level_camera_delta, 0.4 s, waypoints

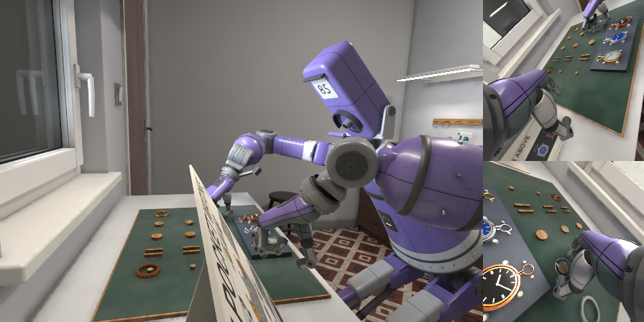R -66 320 835, 0 100 0, -74 0 -68, 29, tips 16 16 107, 16 78 108, 6 43 74, -10 40 66. L 78 253 464, 0 100 -1, 89 0 -46, 34, tips 15 -13 110, 15 -80 111, 6 -43 74, -10 -41 66. Base. Camera 1114, 0 15 99, 100 -3 0

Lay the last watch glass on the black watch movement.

R500502500500501500494t500505500i500495500m500500500r500500500 L501500500500501500500t500500500i500500500m500500500r500500500 B500501500
